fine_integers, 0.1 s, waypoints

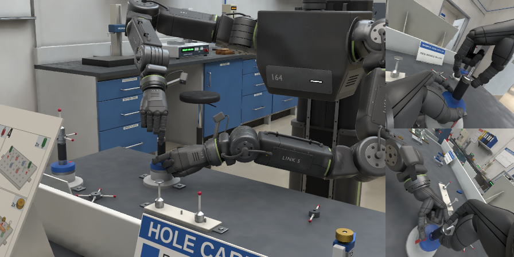R 502 -159 111, 0 0 -100, 71 70 0, 13, tips 13 21 105, 13 55 105, 6 38 60, -8 34 54, -18 34 48. L 499 -152 55, -11 -91 -41, -99 13 -2, 22, tips 18 -16 105, 17 -64 105, 5 -38 53, -8 -36 48, -18 -35 43. Base. Camera 1348 604 416, -76 -60 -24, -62 78 1
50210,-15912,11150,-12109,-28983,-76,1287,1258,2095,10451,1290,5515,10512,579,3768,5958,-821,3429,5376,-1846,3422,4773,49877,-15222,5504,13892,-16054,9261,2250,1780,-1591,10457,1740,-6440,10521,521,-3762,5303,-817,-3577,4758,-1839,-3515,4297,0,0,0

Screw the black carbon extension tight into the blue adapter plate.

50344,-15975,11059,-12121,-28996,104,640,-154,2648,10474,2709,4968,10522,577,3763,5961,-825,3427,5387,-1831,3423,4777,49817,-15362,4473,14043,-16048,8944,713,1281,-2284,10347,1342,-5824,10432,519,-3767,5374,-822,-3586,4845,-1815,-3521,4285,-14,7,-1
